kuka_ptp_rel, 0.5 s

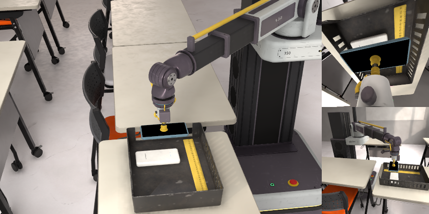R joints 49 87 140 143 0 -87 -49, 550 -577 829, 0 0 -100, 0 100 0, 0. Torso joints 556. Camera 1732 -702 1627, -85 8 -51, 11 99 -2

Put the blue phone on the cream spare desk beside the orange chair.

PTP_REL {A1 6.82, A2 -0.29, A3 -44.7, A4 -44.9, A5 -0.01, A6 0.28, A7 -6.82}
